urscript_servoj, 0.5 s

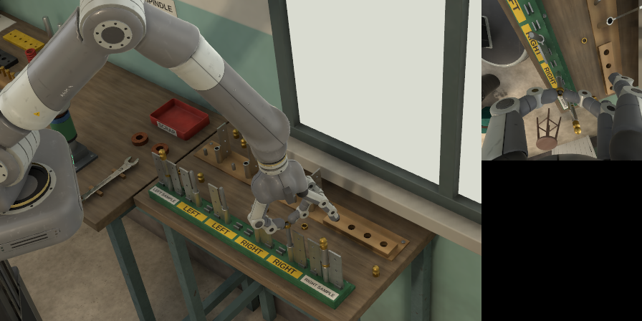R joints 23 42 16 113 -29 28 -5, 566 -82 142, 7 2 -100, 99 10 7, 8, tips 0 -19 158, 30 95 176, 0 12 160, -30 94 176. Torso joints 946. Camera 301 -1243 1365, 12 75 -65, 95 -28 -14
servoj([0.4101, 0.7253, 0.2779, 1.9692, -0.4993, 0.4919, -0.0957])
rq_move(242)
set_thumb([0.000, -0.019, 0.158])
set_index([0.030, 0.095, 0.176])
set_middle([0.000, 0.012, 0.160])
set_ring([-0.030, 0.094, 0.176])
set_torso([0.946])

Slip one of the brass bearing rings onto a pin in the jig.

servoj([0.3944, 0.7610, 0.2587, 1.9599, -0.5017, 0.4584, -0.0776])
rq_move(255)
set_thumb([0.000, -0.012, 0.154])
set_middle([0.000, 0.001, 0.155])
set_ring([-0.030, 0.095, 0.176])
